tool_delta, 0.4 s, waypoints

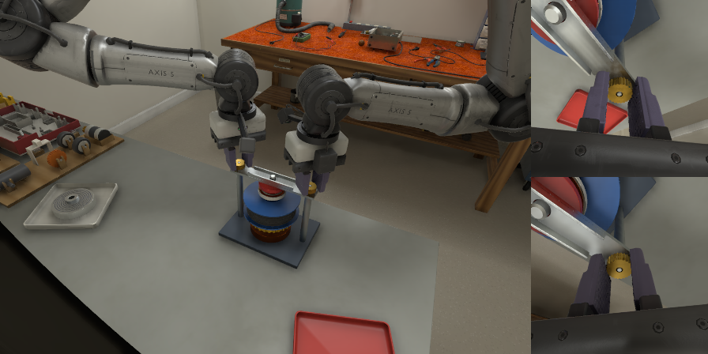R -46 360 528, 0 100 0, -92 0 -40, 23. L 92 361 457, 0 100 1, 95 0 30, 23. Base. Camera 531, 1 61 79, 100 -2 0

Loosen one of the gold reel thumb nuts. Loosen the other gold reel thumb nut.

R500500500500500459477 L499500500501499459477 B500500500
